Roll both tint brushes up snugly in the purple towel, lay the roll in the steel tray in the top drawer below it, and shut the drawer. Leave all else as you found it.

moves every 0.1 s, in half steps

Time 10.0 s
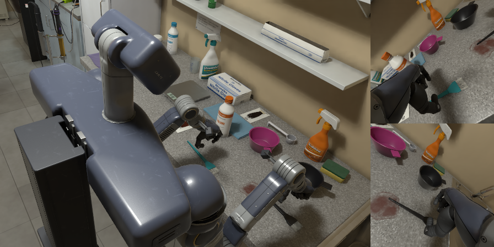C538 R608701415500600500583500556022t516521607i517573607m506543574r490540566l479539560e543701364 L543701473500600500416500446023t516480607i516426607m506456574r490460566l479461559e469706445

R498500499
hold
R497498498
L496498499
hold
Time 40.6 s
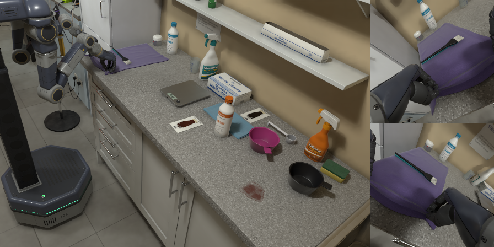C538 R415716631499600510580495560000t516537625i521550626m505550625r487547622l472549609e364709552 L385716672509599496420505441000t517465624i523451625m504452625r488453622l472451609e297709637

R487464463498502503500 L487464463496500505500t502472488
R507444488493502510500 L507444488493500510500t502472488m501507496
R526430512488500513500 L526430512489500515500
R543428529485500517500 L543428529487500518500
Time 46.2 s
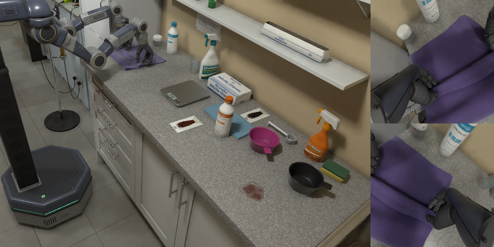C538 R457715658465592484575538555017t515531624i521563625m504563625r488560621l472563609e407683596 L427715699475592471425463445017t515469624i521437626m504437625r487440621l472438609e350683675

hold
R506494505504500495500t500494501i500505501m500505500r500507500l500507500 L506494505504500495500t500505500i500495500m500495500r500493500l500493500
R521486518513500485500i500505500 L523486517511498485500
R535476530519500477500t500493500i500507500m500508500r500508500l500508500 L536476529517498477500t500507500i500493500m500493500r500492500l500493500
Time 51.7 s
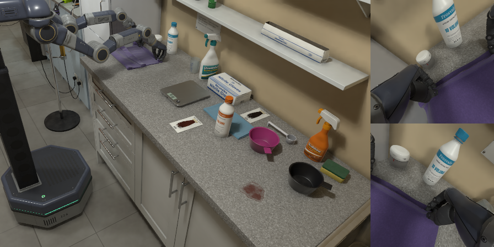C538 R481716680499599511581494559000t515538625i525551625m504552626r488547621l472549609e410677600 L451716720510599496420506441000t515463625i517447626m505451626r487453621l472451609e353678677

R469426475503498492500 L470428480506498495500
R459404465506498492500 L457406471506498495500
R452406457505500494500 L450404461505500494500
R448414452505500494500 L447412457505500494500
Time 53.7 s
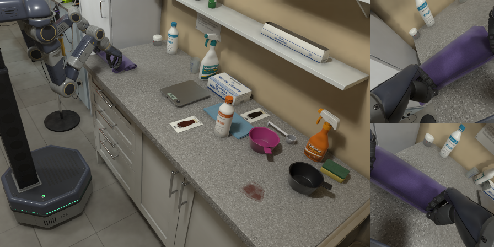C538 R421713634488599502580509559000t515539625i525551626m504552626r488547621l472549609e375708566 L391713674498599488420491441000t515463625i517447626m505451626r487453621l472451609e313708650

hold
L497500500
R501498498
hold
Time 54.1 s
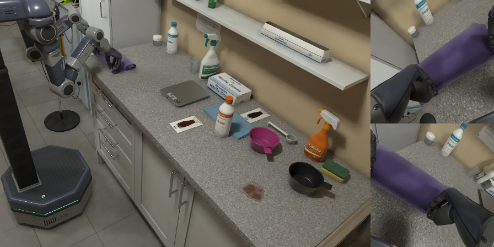C538 R421713634488599501580509559000t515539625i524551626m504552626r488547621l472549609e374708565 L391714674497599488420491441000t515463625i517447626m505451626r487453621l472451609e312709649

hold
hold
hold
hold
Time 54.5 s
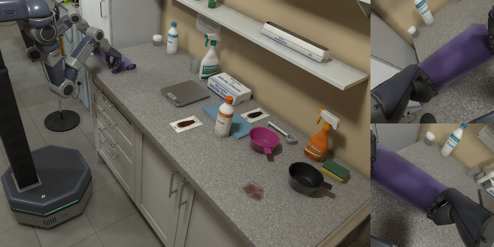C538 R421713634488599501580509559000t515539625i524551626m504552626r488547621l472549609e374708565 L391713674497599488420491441000t515463625i517447626m505451626r487453621l472451609e312709649

hold
hold
hold
hold
hold
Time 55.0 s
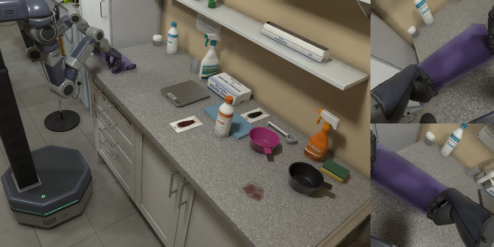C538 R421713634488599501580509559000t515539625i524551626m504552626r488547621l472549609e374708565 L391714674497599488420491441000t515463625i517447626m505451626r487453621l472451609e312709649

hold
hold
hold
hold
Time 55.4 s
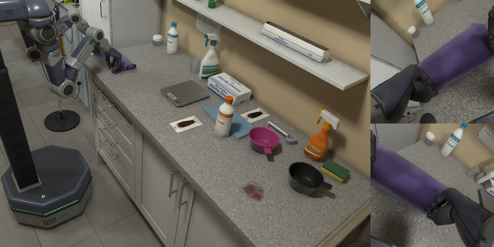C538 R421713634488599501580509559000t515539625i524551626m504552626r488547621l472549609e374708565 L391714674497599488420491441000t515463625i517447626m505451626r487453621l472451609e312709649

hold
hold
hold
hold
hold
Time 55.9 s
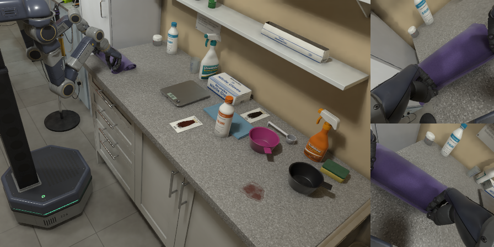C538 R421713634488599501580509559000t515539625i524551626m505552626r488547621l472549609e374708565 L391714674497599488420491441000t515463625i517447626m505451626r487453621l472451609e312709649

hold
hold
hold
hold
hold
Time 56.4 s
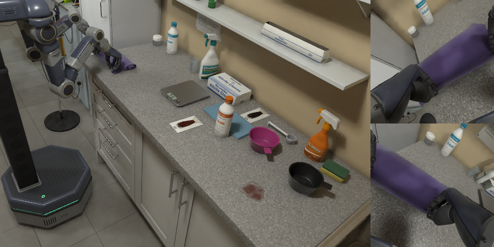C538 R421713634488599501580509559000t515539625i524551626m504552626r488547621l472549609e374708565 L391714674497599488420491441000t515463625i517447626m505451626r487453621l472451609e312709649

hold
hold
hold
hold
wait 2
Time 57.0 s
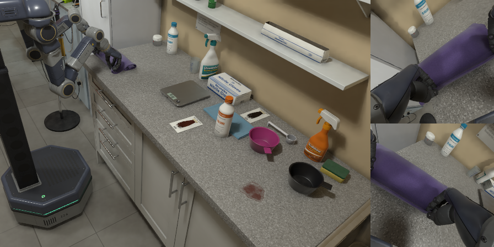C538 R421713634488599501580509559000t515539625i524551626m504552626r488547621l472549609e374708565 L391714674497599488420491441000t515463625i517447626m505451626r487453621l472451609e312709649

hold
hold
hold
hold
hold
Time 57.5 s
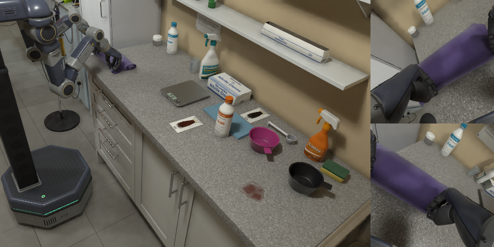C538 R421713634488599501580509559000t515539625i524551626m504552626r488547621l472549609e374708565 L391714674497599488420491441000t515463625i517447626m505451626r487453621l472451609e312709649

hold
hold
hold
hold
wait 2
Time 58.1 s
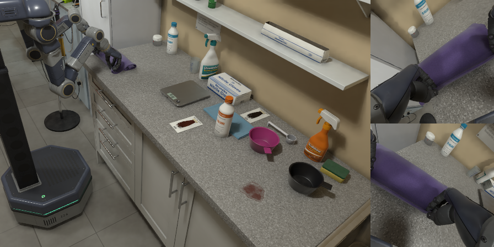C538 R421713634488599501580509559000t515539625i524551626m505552626r488547621l472549609e374708565 L391714674497599488420491441000t515463625i517447626m505451626r487453621l472451609e312709649

hold
hold
hold
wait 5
Rt503523490i496490495m500494497r499504501l499504500 Lt503476490i502512495m500504497r500497501l500497500
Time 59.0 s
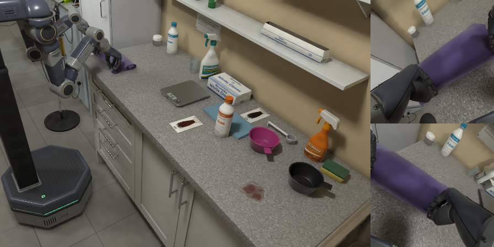C538 R421713634488599501580509559000t515539625i524551626m504552626r488547621l472549609e374708565 L391714674497599488420491441000t515463625i517447626m505451626r487453621l472451609e312709649

Rt501507497i497501499m500503499r499511501l501507500 Lt501492496i503501498m499493500r500489501l499492500
Rt501494499i499511500m500510499r500514500l499518501 Lt500504499i503491500m499487500r500485500l499486501
Rt501491500i499511500m500510500r501510500l500513500 Lt499507500i502490500m500487500l500486500
Rt501489500i499509499m500509500r501508500l500507499 Lt499509501i501491500m500490500r500492499l502493499
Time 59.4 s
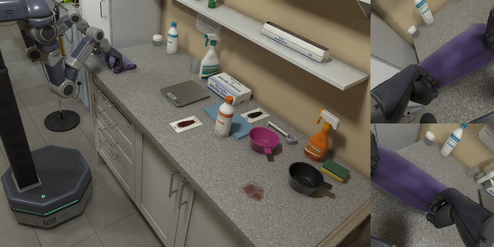C538 R421713634488599501580509559010t515535624i522560626m504561625r487559622l472563610e374708565 L391713674497599488420491441010t515465624i521440625m504440625r487440622l471438610e312709649

Rt500494500i499504499m500504500l501503499 Li501495500m500496500l501496499
Rt500498500m500501500 Lt500502500i500499500r500498500
R498496499t500497500i500503500m500503500r500505500l500506500 Lt500502500i500499500m500499500r500497500l500496500
R497486498t500492500i500508500m500508500r500509500l500510500 L498488496t500508500i500492500m500492500r500491500l500490500
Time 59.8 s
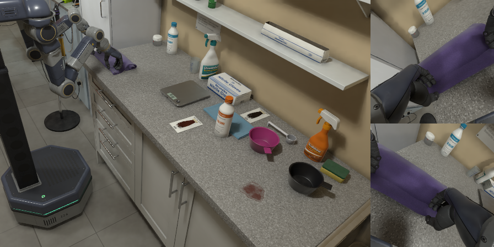C538 R421713633488599501580509559023t515528624i521566625m504566625r488566622l472568609e374708565 L391713674497599488420491441021t515471625i521435625m504435625r487435621l472433609e312708649

R494474495 L495474496
R491470491i500505500l500505500 L492468497
R489472487 L489466502t500501500i500499500m500499500r500499500l500499500
R485476477505500489500 L476460512504500495500t500508500i500492500m500492500r500492500l500493500
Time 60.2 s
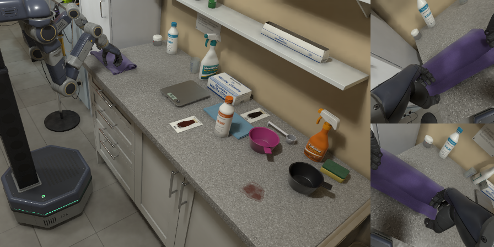C538 R419707631490599502580507559036t515522624i521572625m504572625r488572622l472575609e376708567 L389706674498599489420492441035t515478625i521428625m504428625r487428621l472426609e315708652

R480482466512500477500 L464454526507500490500t500516500i500484500m500484500r500485501l500484500
R474488454516500472500 L451448536509500484500t500520500i500481500m500481500r500483501l500482499
R472492447517502470500 L447446543510500483500r500486500
R471494444518502469500 L463464530507500490500l500496498
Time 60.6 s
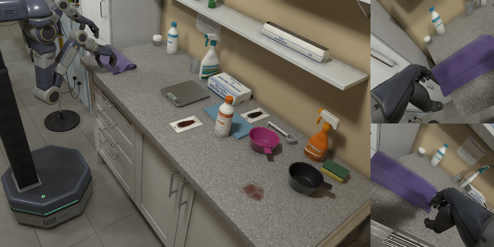C538 R415704622511598514580482558036t515521624i521572625m504573625r488572622l472575609e362709550 L379695683509599495420505440074t515498625i521409626m504409626r487409622l472408608e313708651

R474496444516502467500 L487488511l500498499
R476500445516502467500 Lr500499500
R475506450517502470500e420408355
R476516455516500475500e442400376
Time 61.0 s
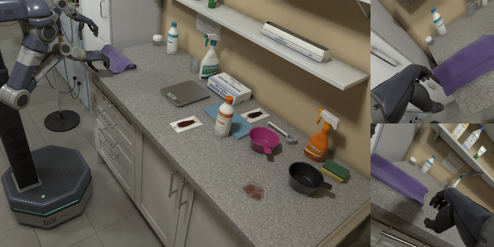C538 R411704612532592524574460554036t515521624i521572625m504573625r488572622l472575609e342695519 L379695683509599496420505440076t515499625i521408625m504408626r487407622l473409609e313708652

R477526461514500478500e437404417
R479530465513502479500e418410460
R478530472512500484500e414422492
R478532479508498489500e436444506
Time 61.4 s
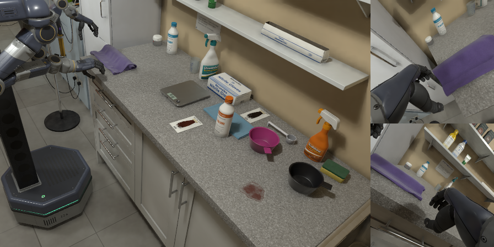C538 R406710604546582533567443549036t515521624i521572625m504573625r488572622l472575609e326675508 L379695683509599496420505440076t515499625i521408625m504408626r487407622l473409609e313708652

R480534483506498492500
R483534483506500492500e529484464
R487530481508500489500e559494449
R487528481511500488500
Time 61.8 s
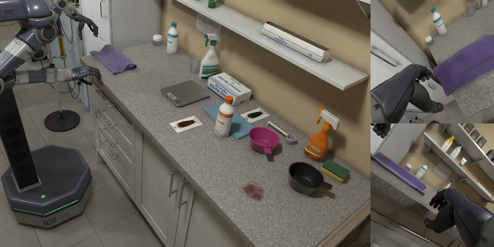C538 R403717601551578537562437547036t515521624i521572625m504573625r488572622l472575609e329670501 L379695683509599496420505440076t515499625i521408625m504408626r487407622l473409609e313708652

R488550479513500485500
R490578480517500477500
R502592494519500474500e567564520
R517594510518500476500e547578547
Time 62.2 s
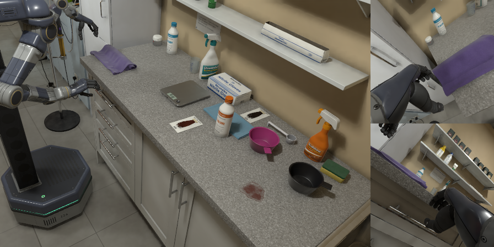C538 R403734598563562547549421537036t515521624i521572625m504573625r488572622l472575609e346678498 L379695683509599496420505440076t515499625i521408625m504408626r487407622l473409609e313708652

R536582526511502485500
R550568537
R550552537
R542540531
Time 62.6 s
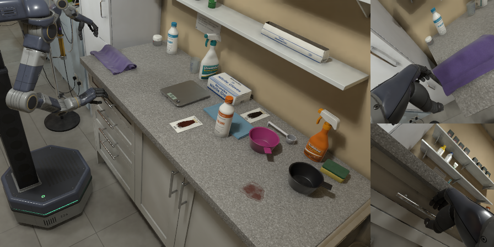C538 R411747604566557549546418534034t515521624i521572625m504569625r488572622l472575609e354692510 L379695683509599496420505440076t515499625i521408625m504408626r487407622l473409609e313708652

R531520522t500502501i500499501m500499501r500497500l500497500
R510508507t500504500i500497500m500496500r500494500l500495500
Rt500505500i500496500l500495500
R498498496500500500500t500505500i500495500m500495500r500494500l500495500
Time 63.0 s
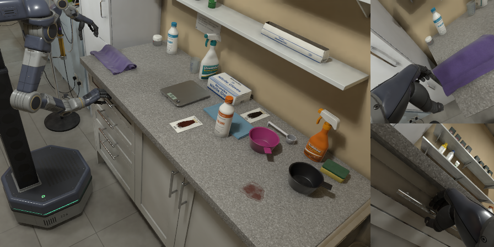C538 R416750607566558549546418534029t515525624i521570625m504568625r488568622l472570609e355695514 L379695684509599496420505440076t515499625i521408625m504408626r487407622l473409609e313708652

Rt500504500m500495500r500494500l500495500
R498500499t500504500i500496500r500494500l500495500
Rt500504500i500495500m500495500r500494500l500495500
Rt500504500i500495500m500495500r500494500l500495500
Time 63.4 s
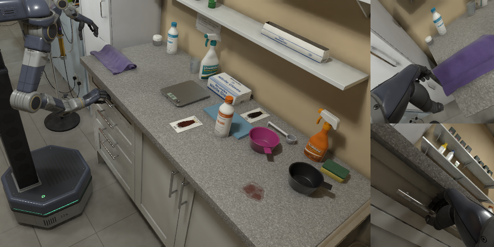C538 R415750607566558549546418534019t516529624i521564625m504563625r488561622l472564609e356695514 L379695683509599496420505440076t515499625i521408625m504408626r487407622l473409609e313708652

Rt499504500i500495500m500495500r500494500l500495500
Rt499504500i500495500m500495500r500494499l500495500
Rt500505500i500495500m500495500r500494499l501495500
Rt500505500i500495500m500495500l501495500
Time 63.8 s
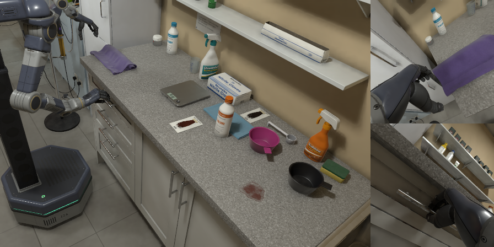C538 R415750607566558549546418534008t515534624i521558625m504556625r488553621l472558609e356695514 L379695683509599496420505440076t515499625i521408625m504408626r487407622l473409609e313708652

Rt500503500i500495500m500495500l500495500
Rt500499500i500495500m500496500l500496500
Rt500504499i500498500m500500499r500498500l500496500
Rt501516495i500494497m500498498
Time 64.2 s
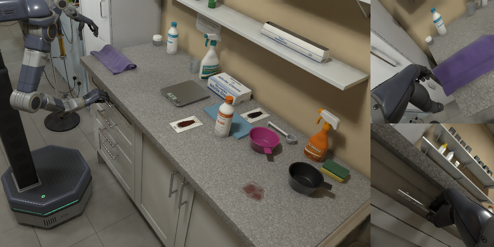C538 R415750607566558549546418534003t515534625i521553626m504551625r488551621l472553610e356695514 L379695683509599496420505440076t515499625i521408625m504408626r487407622l473409609e313708652

Rt503528488i499489494m500495497
Rt505535482i499485492m500492496l501497499
hold
Rt505531484r500499500
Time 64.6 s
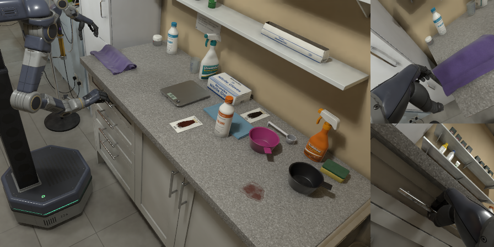C538 R415751607566558548546418535000t515540623i519548623m504547622r488549621l472554610e356695514 L379695683509600496420505440076t515499625i521408625m504408626r487407622l473409609e313708652

Rl502495498
Rt505531484 L496498499
Rt505532484
Rl501496499 L497498498
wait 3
Rl502495498
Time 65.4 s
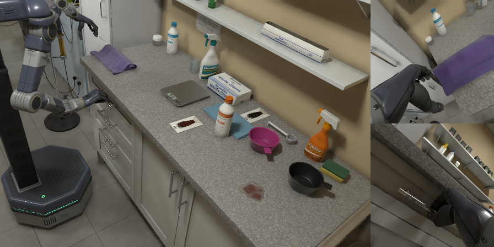C538 R415751607566558549546418535000t514540623i519548623m504546622r488548621l472554610e356695514 L379694683509599496420505440076t515499625i521408625m504408626r487407622l473409609e313708652

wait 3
Rl501496499
hold
hold
Rl502495498
hold
hold
Rl502496499
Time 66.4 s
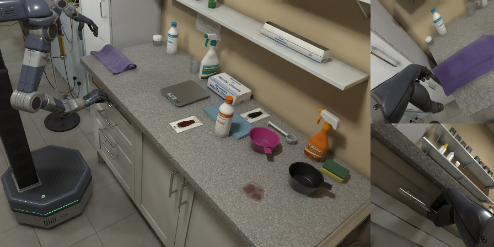C538 R415751607566558549546418535000t514540623i519548623m504546622r488548621l472554610e356695514 L379695683509599496420505440076t515499625i521408625m504408626r487407622l473409609e313708652

hold
hold
hold
hold
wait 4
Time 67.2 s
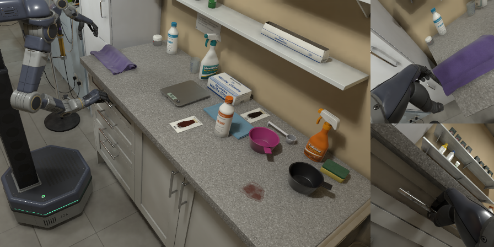C538 R415751607566558549546418535000t514540623i519548623m504546622r488548621l472554610e356695514 L379695683509599496420505440076t515499625i521408625m504408626r487407622l473409609e313708652

hold
hold
hold
Rl501495498
hold
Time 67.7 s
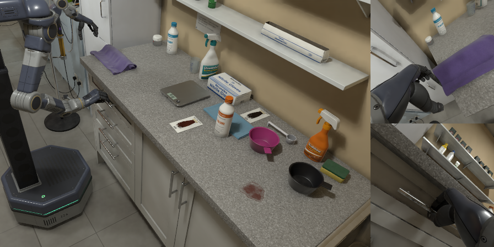C538 R415751607566558549546418535000t514540623i519548623m504546622r488548621l472554610e356695514 L379695683509599496420505440076t515499625i521408625m504408626r487407622l473409609e313708652

hold
hold
Rl502496499
hold
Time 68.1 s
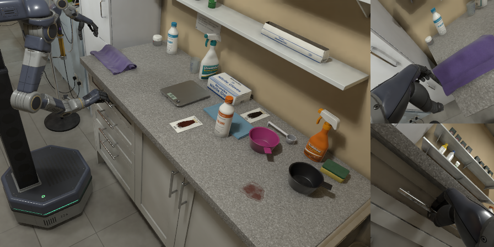C538 R415751607566558549546418535000t514540623i519548623m504546622r488548621l472554610e356695514 L379695683509599496420505440076t515499625i521408625m504408626r487407622l473409609e313708652

hold
B499500500
B492500500
B478500500
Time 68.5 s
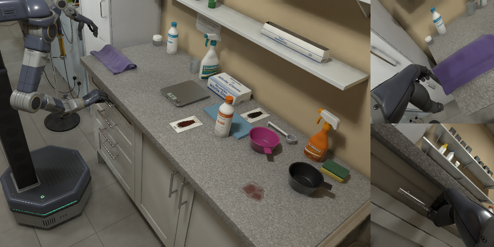C538 R415751607566558549546418535000t514540623i518549623m504547622r488549622l472555611e355695513 L378695683509600495420504440076t515499625i521408625m504408626r487407622l473409609e312708651

Rr501496498 L491496496501500498500 B463500500
Ri501487494 B452500500
Rm501496498 B445500500
Rr500497498l501494498 B443500500
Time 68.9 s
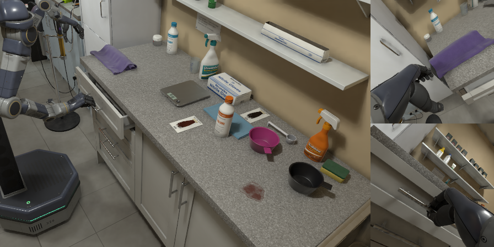C538 R399751595566557549546418535000t515540623i522548623m504547622r488548621l472555611e339695501 L361694671509599496420505440076t515499625i521408625m504408626r487407622l473409609e296708639

Rr500498499 B447500500
B456500500
B468500500
Rt504533483 B483500500
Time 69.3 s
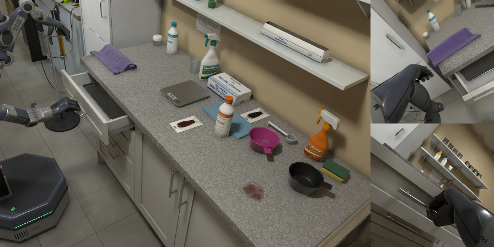C538 R382751583566557549546418534000t515540624i523548623m505546622r488548621l472554610e323696490 L345694659510599496420505440076t515499625i521408625m504408626r487407622l473409609e280708627

hold
hold
hold
Rr500499500
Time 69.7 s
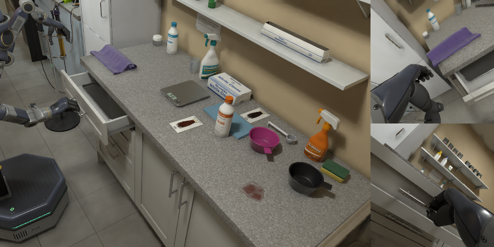C538 R382751582566557549546418535000t515540624i523547623m505546622r488547621l472554610e322695489 L345695659509599496420505440076t515499625i521408625m504408626r487407622l473409609e279708627

hold
hold
Rr500498499
hold
hold
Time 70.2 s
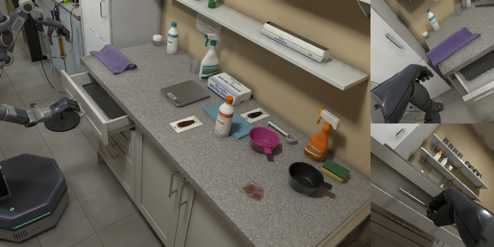C538 R382751582566557549546418535000t515540624i523547623m505546622r487547621l472554610e322695489 L345695658509599496420505440076t515499625i521408625m504408626r487407622l473409609e279708627

R470498480500500500500 L544500505t500501500i500498500m500498500r500499500l499495498
R444498461t504533483 L590502509499500502500
R429498448t505532483r501496498 L606504508499500504500
R427498447e480472470 L604502507l500497499
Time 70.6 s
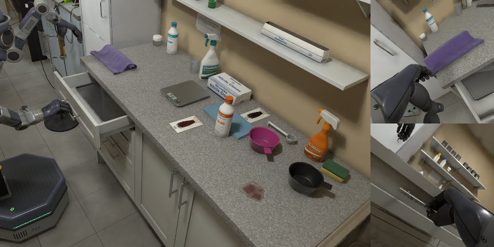C538 R372751575566557549545418535000t515540623i523548623m505546622r487548621l471555610e321692485 L364696660507600495420502440078t515500625i521406626m504406626r487406622l472407608e289705634

R426498448e477472473 L606502508500500500500
R428498450e481474476 L606502508499500502500
R428498450e482474477 L607502509
R428498450e483476480 L607502509499498502500
